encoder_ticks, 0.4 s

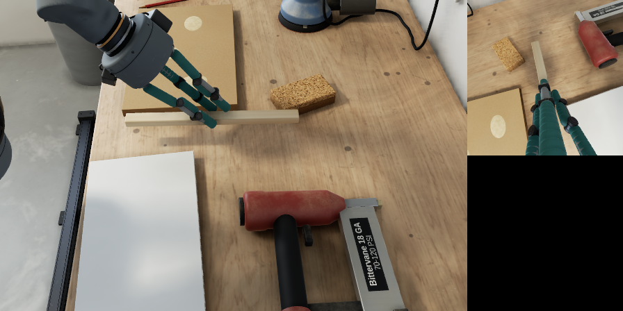R joints -10 -66 44 128 -103 45 126, 475 297 77, 64 -3 -77, 33 -89 32, 26. Torso joints 868. Camera 497 -337 683, 1 66 -75, 100 -6 -4
1940,1295,2543,3509,875,2561,3480,26,868

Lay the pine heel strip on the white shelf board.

1845,1377,2445,3550,1114,2621,3384,15,868
